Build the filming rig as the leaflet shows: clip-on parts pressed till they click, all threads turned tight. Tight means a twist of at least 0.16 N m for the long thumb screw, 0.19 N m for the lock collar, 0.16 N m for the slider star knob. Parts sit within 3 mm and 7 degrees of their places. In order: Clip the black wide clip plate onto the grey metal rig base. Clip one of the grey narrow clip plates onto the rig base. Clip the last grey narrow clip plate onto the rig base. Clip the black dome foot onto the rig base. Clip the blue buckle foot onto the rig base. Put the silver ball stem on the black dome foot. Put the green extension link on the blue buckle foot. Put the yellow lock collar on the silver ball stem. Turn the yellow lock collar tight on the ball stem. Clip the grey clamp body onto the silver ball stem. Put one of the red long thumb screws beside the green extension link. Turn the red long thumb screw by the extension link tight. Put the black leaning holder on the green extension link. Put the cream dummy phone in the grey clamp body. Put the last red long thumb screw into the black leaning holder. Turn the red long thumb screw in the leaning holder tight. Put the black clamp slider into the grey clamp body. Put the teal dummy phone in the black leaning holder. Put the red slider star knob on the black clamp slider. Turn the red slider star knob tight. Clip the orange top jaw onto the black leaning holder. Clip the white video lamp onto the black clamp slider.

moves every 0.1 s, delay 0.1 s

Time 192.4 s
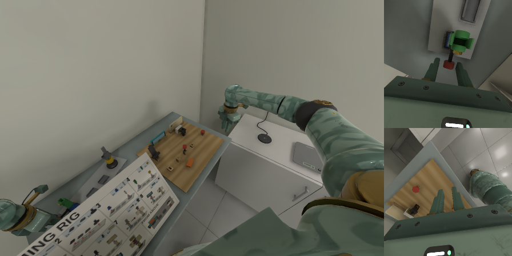C541 R546621384499600501548501412020e588555325 L363656288504598518596501472040e372574212

L507522497
L514506495
L513485496
L504471498
L492477502
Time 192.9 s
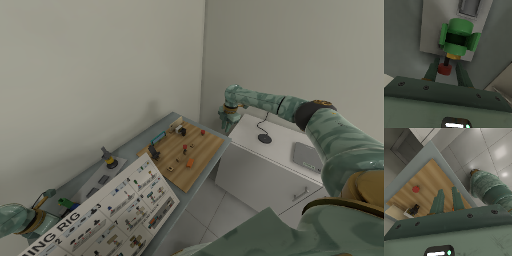C541 R546621384499600501548501412020e589555325 L367662287504598518596501473040e374575212

L485494505
L487515504
L495528502
L497521500
L496509500
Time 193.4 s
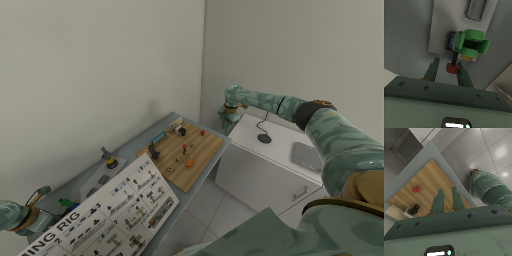C541 R546621384499600501548502412020e588555325 L362662288505598517596500472041e374577215

hold
hold
hold
L502494498
L506488497499499499500
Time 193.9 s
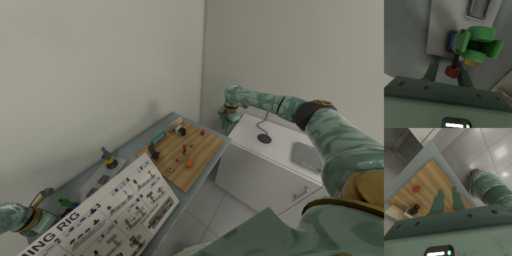C541 R546621384499600501548501412020e588555325 L362664288504598518596501472041e374578215

L506485499497500491500
L505485502495500484500
L503489503497500488500
L501496501499500495479
hold
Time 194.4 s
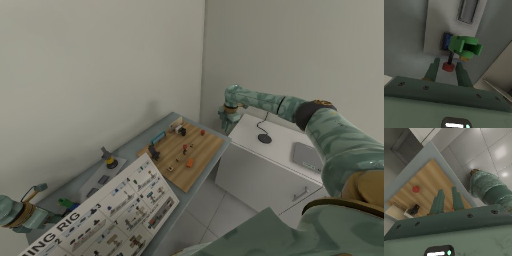C541 R546621384499600501548501412020e588555325 L365657288520597513595484473037e374575217

hold
hold
L499500500501500502500
L498500499503500511490
L497500499505500519500
